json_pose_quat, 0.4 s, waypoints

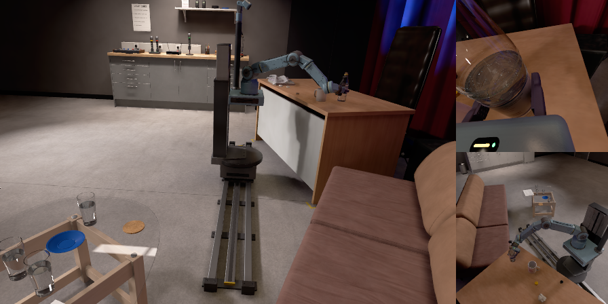R 790 -232 907, 86 49 -17, 49 -87 0, 59. Base. Camera 33 -2514 1290, -5 92 -38, 100 7 3
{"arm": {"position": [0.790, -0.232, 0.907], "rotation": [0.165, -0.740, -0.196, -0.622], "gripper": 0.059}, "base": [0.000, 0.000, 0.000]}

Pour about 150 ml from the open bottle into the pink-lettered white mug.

{"arm": {"position": [0.771, -0.200, 0.920], "rotation": [0.181, -0.737, -0.212, -0.616], "gripper": 0.056}}
